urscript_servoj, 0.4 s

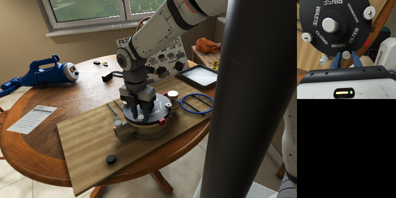R joints -81 16 110 0 54 73, 133 462 131, -1 0 -100, 13 -99 0, 34. Torso joints 355. Base. Camera -214 145 529, 64 51 -57, 56 -82 -10
servoj([-1.4102, 0.2757, 1.9205, 0.0086, 0.9424, 1.2719])
rq_move(176)
set_torso([0.355])
set_base([0.000, 0.000, 0.0000])

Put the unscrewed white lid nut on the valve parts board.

servoj([-1.4109, 0.2774, 1.9195, 0.0082, 0.9436, 2.1701])
set_base([0.000, 0.000, 0.0001])
